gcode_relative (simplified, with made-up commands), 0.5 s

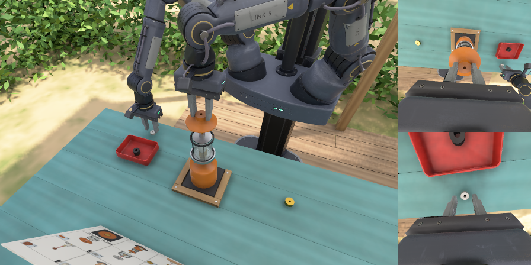R 470 -355 34, 0 0 -100, 21 -98 0, 36. L 532 -45 312, 0 0 -100, 21 -98 0, 31. Base. Camera 894 230 710, -55 -43 -72, -59 81 -4

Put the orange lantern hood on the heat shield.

T1 G91 G1 X0.0 Y-0.8 Z-10.3
T2 G91 G1 X-0.3 Y-0.5 Z-30.6 A0.0 B0.0 C0.0 S25.4
